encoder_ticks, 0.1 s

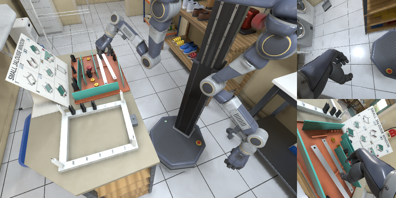R joints 92 17 1 99 37 -98 -80, 181 -582 974, -1 -22 -97, 100 -9 1, 23, tips 15 20 124, 15 74 126, 7 44 74, -10 40 66, -22 39 59. L joints 87 -20 -9 85 10 -63 -82, 150 348 706, -42 0 -91, -91 0 42, 38, tips 15 -20 124, 21 -73 125, 4 -74 125, -12 -74 122, -28 -76 110. Torso joints 704. Base. Camera 669 163 1547, -51 -39 -77, -62 78 1
3089,2240,2054,3171,2469,929,1138,23,15,20,124,15,74,126,7,44,74,-10,40,66,-22,39,59,3035,1824,1943,3014,2158,1328,1112,38,15,-20,124,21,-73,125,4,-74,125,-12,-74,122,-28,-76,110,704,0,0,2048

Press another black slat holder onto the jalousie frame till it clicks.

3091,2283,2146,3114,2418,960,1146,24,15,21,124,15,73,126,6,44,74,-10,40,66,-22,40,59,3035,1823,1943,3014,2158,1328,1112,39,15,-20,124,21,-74,126,4,-74,125,-12,-74,122,-28,-76,110,703,0,0,2048
